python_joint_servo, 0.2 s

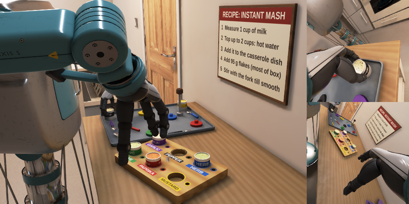R joints 71 94 -65 98 123 -71 -61, 375 -451 303, 0 0 -100, 50 87 0, 96, tips 15 -12 123, 21 106 124, 4 106 125. L joints 62 89 -110 92 127 -60 -137, 184 468 43, 0 1 -100, 42 91 1, 43, tips 15 -19 124, 24 -77 125, 6 -76 125. Torso joints 384. Base. Camera 394 -923 530, 1 95 -31, 100 -2 -5
right.servo_j([1.235, 1.639, -1.142, 1.717, 2.151, -1.233, -1.057])
right.gripper.move(0.096)
right.move_thumb(0.015, -0.012, 0.123)
right.move_index(0.021, 0.106, 0.124)
right.move_middle(0.004, 0.106, 0.125)
left.servo_j([1.081, 1.553, -1.913, 1.609, 2.214, -1.039, -2.394])
left.gripper.move(0.043)
left.move_thumb(0.015, -0.019, 0.124)
left.move_index(0.024, -0.077, 0.125)
left.move_middle(0.006, -0.076, 0.125)
torso.move(0.384)
base.move(0.000, 0.000, 0.000)

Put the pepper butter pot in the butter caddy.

right.servo_j([1.235, 1.640, -1.143, 1.716, 2.151, -1.232, -1.058])
left.servo_j([1.095, 1.579, -1.895, 1.646, 2.191, -1.057, -2.360])
left.gripper.move(0.028)
left.move_thumb(0.016, -0.038, 0.120)
left.move_index(0.023, -0.065, 0.123)
left.move_middle(0.006, -0.067, 0.122)
